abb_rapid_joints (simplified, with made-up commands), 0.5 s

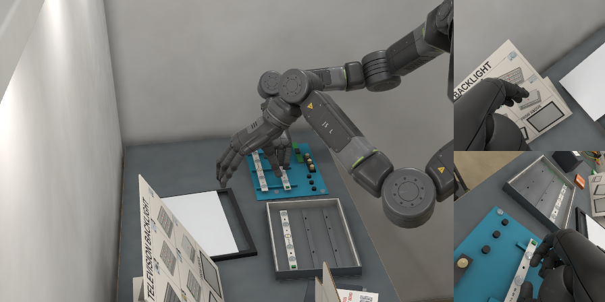R joints 27 44 -21 71 83 -89 -90, 424 -352 839, 0 -2 -100, -1 100 -2, 11, tips 17 29 107, 17 66 108, 6 43 74, -10 40 66, -21 40 59. L joints 58 15 -47 94 26 -97 47, 553 63 1053, 0 0 -100, -100 0 0, 96, tips 15 12 123, 21 -106 124, 4 -106 125, -13 -107 122, -28 -104 102. Torso joints 383. Base. Camera 685 1439 1827, -5 -89 -46, -99 9 -5
T_ROB_R: MoveAbsJ [26.7,43.6,-20.9,71.5,83.2,-88.5,-89.7], v10, fine, tool0;
T_ROB_R: g_MoveTo 11.2;
T_ROB_R: Set_thumb [16.9,28.5,106.8];
T_ROB_R: Set_index [17.3,66.0,107.7];
T_ROB_R: Set_middle [6.0,43.4,74.2];
T_ROB_R: Set_ring [-10.0,39.9,66.0];
T_ROB_R: Set_little [-21.1,39.6,59.1];
T_ROB_L: MoveAbsJ [58.0,15.1,-47.2,93.7,25.5,-97.0,46.8], v10, fine, tool0;
T_ROB_L: g_MoveTo 96.0;
T_ROB_L: Set_thumb [15.1,12.0,123.1];
T_ROB_L: Set_index [21.1,-105.6,124.2];
T_ROB_L: Set_middle [4.0,-106.2,125.3];
T_ROB_L: Set_ring [-12.5,-106.9,121.5];
T_ROB_L: Set_little [-28.1,-104.4,102.2];
Set_torso [383.0];
Set_base [0.0,0.0,0.0];

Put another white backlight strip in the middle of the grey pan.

T_ROB_R: MoveAbsJ [26.4,43.2,-21.1,70.8,82.6,-87.8,-90.4], v20, fine, tool0;
T_ROB_R: g_MoveTo 11.1;
T_ROB_R: Set_thumb [16.9,27.7,106.8];
T_ROB_R: Set_index [17.0,65.6,107.6];
T_ROB_R: Set_middle [6.0,43.5,74.3];
T_ROB_R: Set_ring [-10.0,39.8,65.9];
T_ROB_R: Set_little [-21.5,39.6,58.4];
